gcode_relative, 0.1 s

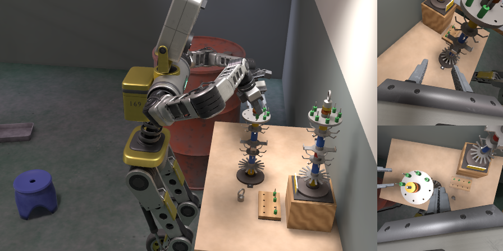R 402 -85 374, 41 19 -89, 42 -91 1, 2. L 406 158 247, 28 -67 -68, -92 -39 0, 56. Base. Camera 339 -1601 1205, -11 85 -52, 99 14 1

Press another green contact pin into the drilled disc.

T1 G91 G1 X-5.3 Y16.4 Z15.1 A0.0 B0.0 C0.0 S0.0
